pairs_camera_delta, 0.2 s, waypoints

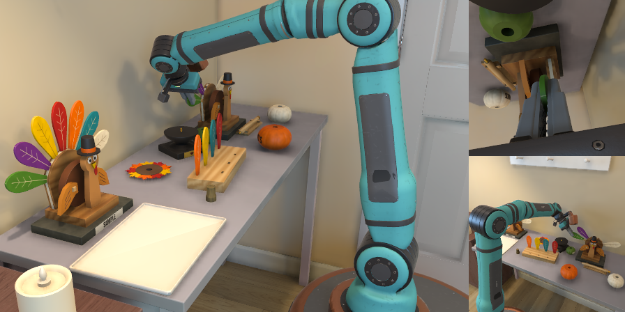R -138 -175 1541, 21 46 86, -95 -11 28, 4. Base. Camera 556, 2 -93 -37

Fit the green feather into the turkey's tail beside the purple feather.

position x=-2 y=-3 z=+4 rotation rx=+1.5 ry=+1.0 rz=+4.3 grip=-4 | base forward=+0 left=+0 turn_left=+0.0
